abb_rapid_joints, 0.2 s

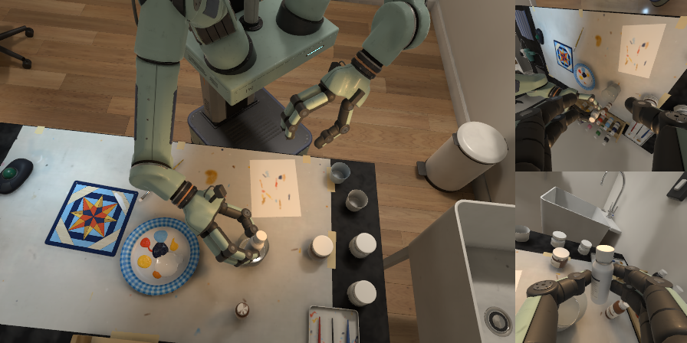R joints 21 29 -36 107 74 74 -100, 624 -534 943, 86 31 -40, 46 -80 38, 26, tips 0 -24 176, 15 24 178, -15 24 178. L joints -34 45 11 78 -2 55 -99, 527 -299 1072, -4 -64 -77, 46 67 -58, 80, tips 0 52 177, 15 -50 178, -15 -51 178. Torso joints 446. Camera 765 -688 1693, -33 34 -88, 64 77 6
T_ROB_R: MoveAbsJ [21.3,29.2,-35.8,107.5,74.5,74.5,-99.9], vmax, fine, tool0;
T_ROB_R: g_MoveTo 25.5;
T_ROB_R: Set_thumb [0.0,-24.0,175.6];
T_ROB_R: Set_index [15.2,24.2,177.8];
T_ROB_R: Set_middle [-15.2,23.8,177.6];
T_ROB_L: MoveAbsJ [-33.6,45.0,11.0,78.3,-2.5,54.7,-98.8], vmax, fine, tool0;
T_ROB_L: g_MoveTo 80.2;
T_ROB_L: Set_thumb [0.0,52.1,176.5];
T_ROB_L: Set_index [15.2,-50.2,177.8];
T_ROB_L: Set_middle [-15.2,-51.1,178.4];
Set_torso [446.2];

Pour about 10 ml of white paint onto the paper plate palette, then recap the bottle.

T_ROB_R: MoveAbsJ [29.6,37.1,-33.7,96.4,67.0,87.0,-94.7], vmax, fine, tool0;
T_ROB_R: g_MoveTo 11.0;
T_ROB_R: Set_thumb [0.0,6.1,161.6];
T_ROB_R: Set_index [15.2,-0.4,168.2];
T_ROB_R: Set_middle [-15.2,-1.1,168.6];
T_ROB_L: MoveAbsJ [-33.3,43.8,11.2,79.8,-2.5,54.9,-99.1], vmax, fine, tool0;
T_ROB_L: Set_thumb [0.0,51.8,176.5];
T_ROB_L: Set_index [15.2,-49.5,178.5];
T_ROB_L: Set_middle [-15.2,-51.2,178.0];
